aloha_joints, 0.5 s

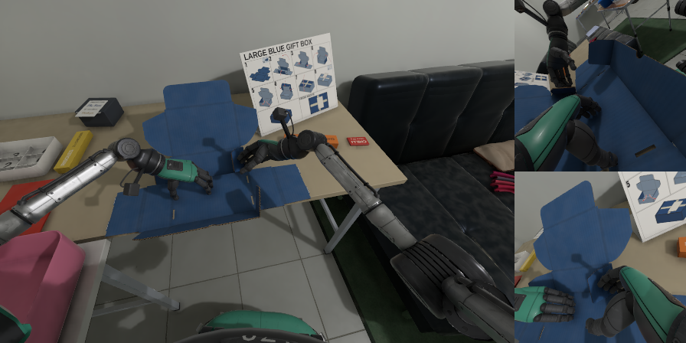R joints 40 14 -39 77 65 -57 42, 533 77 877, -35 78 -52, 92 20 -33, 62, tips 15 8 124, 21 84 125, 4 86 125, -12 86 122, -27 88 109. L joints 29 54 -36 95 88 -63 -56, 456 227 817, 1 -1 -100, -29 96 -1, 83, tips 15 2 124, 21 -96 125, 4 -96 125, -12 -97 121, -28 -97 106. Torso joints 281. Base. Head 3 45. Camera 116 5 1332, 65 4 -76, 6 -100 -1
[0.509, 0.945, -0.628, 1.663, 1.534, -1.104, -0.985, 0.87, 0.015, 0.002, 0.124, 0.021, -0.096, 0.125, 0.004, -0.096, 0.125, -0.012, -0.097, 0.121, -0.028, -0.097, 0.106, 0.705, 0.238, -0.684, 1.339, 1.142, -0.995, 0.732, 0.64, 0.015, 0.008, 0.124, 0.021, 0.084, 0.125, 0.004, 0.086, 0.125, -0.012, 0.086, 0.122, -0.027, 0.088, 0.109, 0.281, 0.000, 0.000, 0.000, 0.061, 0.779]

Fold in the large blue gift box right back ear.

[0.512, 0.971, -0.611, 1.703, 1.547, -1.123, -0.958, 0.85, 0.014, 0.000, 0.125, 0.021, -0.096, 0.126, 0.003, -0.100, 0.126, -0.012, -0.097, 0.121, -0.027, -0.096, 0.106, 0.787, 0.311, -0.658, 1.326, 1.120, -1.137, 0.840, 0.64, 0.015, 0.009, 0.124, 0.021, 0.085, 0.126, 0.004, 0.086, 0.125, -0.013, 0.086, 0.122, -0.027, 0.088, 0.109, 0.281, 0.000, 0.000, 0.000, 0.061, 0.779]
